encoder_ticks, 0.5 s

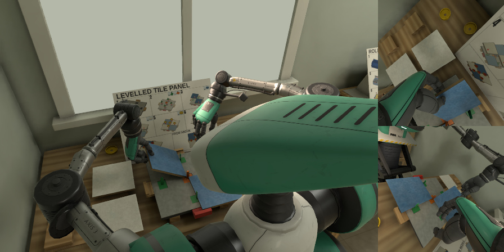R joints 110 50 -106 80 -44 78 99, 513 -203 156, 0 0 -100, -24 97 0, 26, tips 15 26 124, 24 68 125, 6 68 125, -10 40 66, -22 39 60. L joints 98 24 -89 74 95 -88 129, 558 18 131, -13 -67 -73, -14 -72 68, 4, tips 13 -41 122, 23 -60 125, 7 -59 126, -10 -43 56, -22 -41 51. Torso joints 250. Base. Camera -128 278 798, 68 -42 -60, -53 -85 0
3299,2622,847,2956,1542,2939,3177,26,15,26,124,24,68,125,6,68,125,-10,40,66,-22,39,60,3164,2318,1032,2895,3133,1052,3520,4,13,-41,122,23,-60,125,7,-59,126,-10,-43,56,-22,-41,51,250,0,0,2048

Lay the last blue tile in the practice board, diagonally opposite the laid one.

3299,2623,847,2957,1542,2940,3176,26,15,27,124,24,68,125,6,68,125,-10,40,66,-22,39,60,3124,2345,1032,2902,3121,1091,3497,0,14,-54,117,22,-54,123,6,-50,122,-10,-43,56,-21,-41,51,250,0,0,2048
